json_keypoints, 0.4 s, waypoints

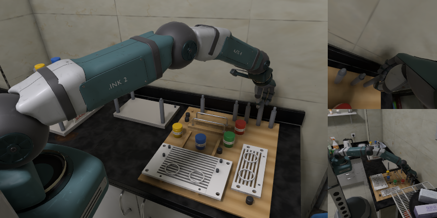R 692 -464 113, 0 -1 -100, 80 -60 0, 27, tips 15 25 124, 24 67 126, 7 67 125. Base. Camera -147 -313 601, 81 24 -53, 25 -97 -6
{"arm": {"points": [692.1, -462.9, 233.3, 673.6, -449.4, 113.2, 710.9, -477.6, 113.4], "thumb": [15.3, 25.2, 124.3], "index": [23.8, 66.5, 125.6], "middle": [6.6, 67.5, 125.0]}, "base": [0.0, 0.0, 0.000]}

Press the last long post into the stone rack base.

{"arm": {"points": [692.2, -462.9, 232.9, 680.3, -454.4, 112.9, 704.6, -472.8, 113.0], "thumb": [15.5, 35.8, 122.9], "index": [22.4, 60.6, 124.7], "middle": [5.4, 62.1, 124.1]}}
